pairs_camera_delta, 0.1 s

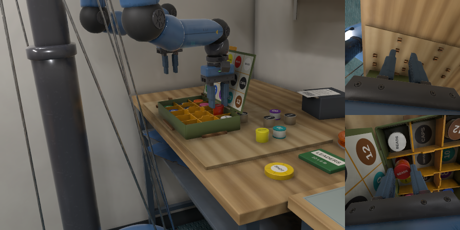R 146 -39 1055, 6 95 31, -94 16 -29, 34. L -7 -183 1350, 6 95 31, 93 -17 33, 29. Base. Camera 376, -6 -95 -31

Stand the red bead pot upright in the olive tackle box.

R: position x=+1 y=+7 z=+2 grip=-34 | L: position x=+0 y=+0 z=+0 | base forward=+0 left=+0 turn_left=+0.0
